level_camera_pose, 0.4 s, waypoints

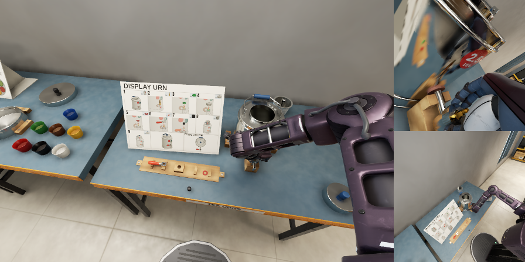R 226 582 331, 11 99 -1, 89 -9 44, 25, tips 12 20 105, 20 57 105, 5 57 105, -8 35 48, -18 35 43. Base. Camera 676, 0 78 63, 100 0 0
R557645333511599499589491544025t500500500i500500500m500500500r500500500l500500500 B500500500

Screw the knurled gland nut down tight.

R557645333511599500584491553024t500499500i500501500m500501500l501499501
